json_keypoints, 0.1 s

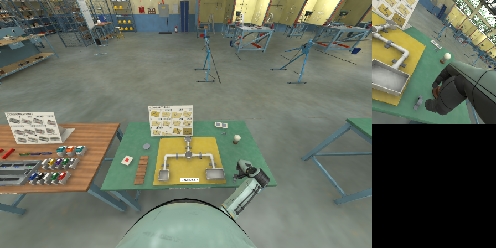R 484 -368 102, 0 0 -100, 98 -19 0, 23, tips 20 27 149, 20 85 150, 8 53 90, -14 48 79. Base. Head 0 45. Camera 111 0 953, 71 0 -71, 0 -100 0
{"arm": {"points": [484.1, -367.4, 221.6, 463.6, -363.5, 101.5, 505.4, -371.6, 101.7], "thumb": [19.7, 27.2, 149.0], "index": [20.2, 85.1, 150.1], "middle": [7.8, 52.6, 89.9], "ring": [-13.6, 48.5, 79.5]}, "base": [0.0, 0.0, 0.000], "head": [-0.001, 0.784]}

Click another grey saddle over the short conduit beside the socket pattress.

{"arm": {"points": [484.1, -367.4, 212.5, 463.8, -363.7, 92.4, 505.1, -371.7, 92.6], "thumb": [19.2, 27.1, 148.5], "index": [19.5, 85.1, 150.1], "middle": [7.4, 52.8, 89.6], "ring": [-13.3, 48.5, 80.1]}, "base": [-0.2, 0.0, 0.000]}
